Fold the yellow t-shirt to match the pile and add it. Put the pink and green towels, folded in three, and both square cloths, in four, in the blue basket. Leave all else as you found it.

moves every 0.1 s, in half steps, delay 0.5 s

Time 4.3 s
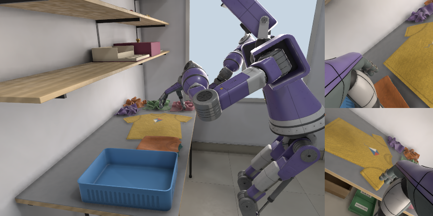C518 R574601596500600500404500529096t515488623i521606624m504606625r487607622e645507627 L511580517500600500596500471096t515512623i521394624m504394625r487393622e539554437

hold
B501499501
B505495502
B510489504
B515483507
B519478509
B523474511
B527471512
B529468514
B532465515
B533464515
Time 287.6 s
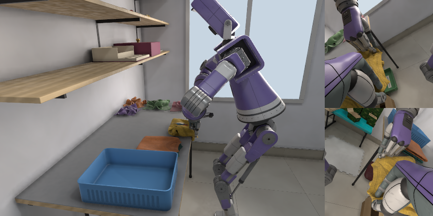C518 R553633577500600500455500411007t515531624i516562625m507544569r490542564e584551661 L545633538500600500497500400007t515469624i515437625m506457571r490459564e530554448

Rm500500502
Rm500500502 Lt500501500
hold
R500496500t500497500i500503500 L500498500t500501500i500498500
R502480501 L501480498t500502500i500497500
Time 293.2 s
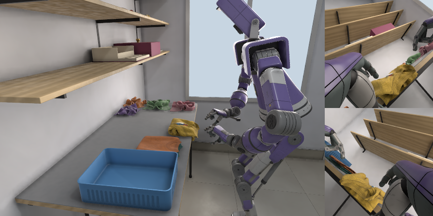C518 R573633580421555472451416476048t515504624i515589625m506544574r490540566e654576641 L562632528439554558535584458048t515496625i515409626m506457574r490460566e611577438

R500500500 L500500500
hold
hold
hold
R487502493500500506500i500501500 L491502514504500506500t500501500
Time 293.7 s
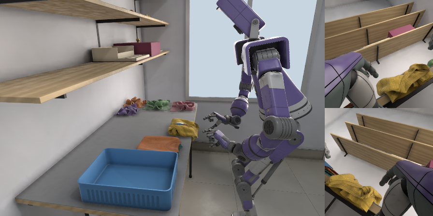C518 R571635581412542476459409489051t515502624i515592625m506544574r490540566e653582634 L560635527429542557533591473050t515498625i515408626m506457574r490460566e613583444

R475504487497500514500t500499500 L480504525509500510500
R467504484496500516500 L477504530510500512500t500501500
R467506486496500516500t500499500i500501500 L477504528509500512500t500501500i500499500
R467506484496500516500 L477504528509500512500t500501500
R469504485495500515500t500499500i500501500 L477506528510500512500t500502500i500498500
R469504487495500513500 L477506528510500512500
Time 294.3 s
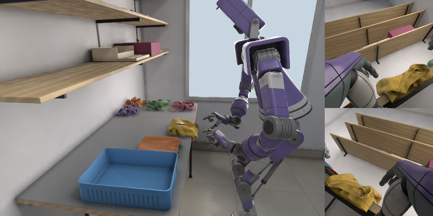C518 R570635580411539476462408490051t515502624i515592625m506544574r490540566e651585632 L559635529428539558530592475051t515498625i515408626m506457574r490460566e612585448

R469506487497500514500t500499500i500501500e456520469 L477506530509498512500
R469506485496500516500t500499500e452518468 L478506531509498512500
R469504485497500514500e453516466 L480506527509500512500e470516553
R482502491497500508500e471508479 L486502514506500506500e476508532
L494500506
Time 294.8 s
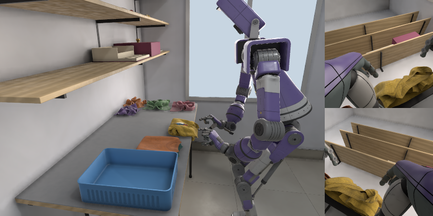C518 R561636576406525475476403494053t515501624i515593625m506544574r490540566e642592623 L552636536425525561519597484053t515500625i515406626m506457574r490460566e607592460

hold
hold
hold
hold
R489502502 L489500500
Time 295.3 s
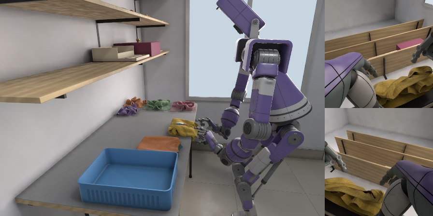C518 R554636573404514474487401496054t515500624i515594625m506544574r490540566e633595616 L547636542423514562511599492054t515501625i515406626m506457574r490460566e602596470

R476502506 L478500503
R468502506 L468500506500502500500
R468500506 L468500508
R473498505 L472498507
R481496506 L480496503
